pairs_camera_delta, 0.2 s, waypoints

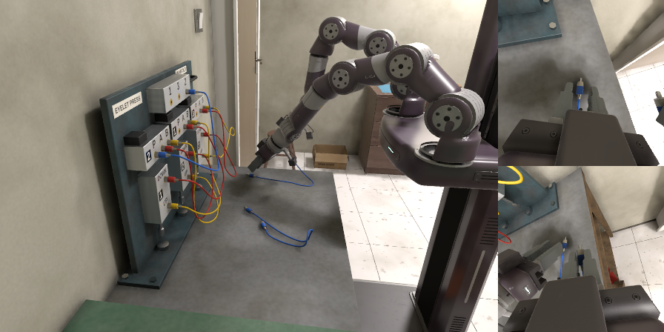R 87 -81 1344, -67 73 15, 14 -8 99, 13. L 22 0 1282, -54 56 63, 53 -35 77, 29. Base. Camera 592, 0 -91 -42

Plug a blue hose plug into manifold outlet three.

R: position x=+1 y=+0 z=+0 rotation rx=+0.2 ry=+0.4 rz=+0.3 grip=-12 | L: position x=-10 y=+21 z=+15 rotation rx=+0.0 ry=-1.3 rz=-0.5 | base forward=+0 left=+0 turn_left=+0.0
